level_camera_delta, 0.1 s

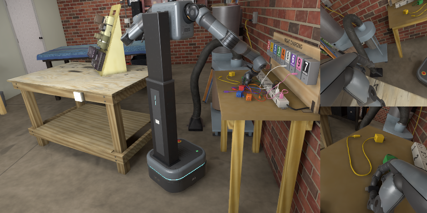R 593 578 1668, -35 94 -1, 16 7 98, 3, tips 17 31 108, 25 56 109, 6 44 66, -13 42 58. L -136 276 2243, -14 98 -16, -93 -18 -31, 71, tips 17 13 122, 29 -104 124, 6 -44 75, -13 -40 67. Base. Camera 1438, -3 39 92, 100 8 0

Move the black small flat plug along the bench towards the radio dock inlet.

R500500500500500500497t501501500i500498500m500500499r500500500 L500500500t500500500i500498500m500500500r500500500
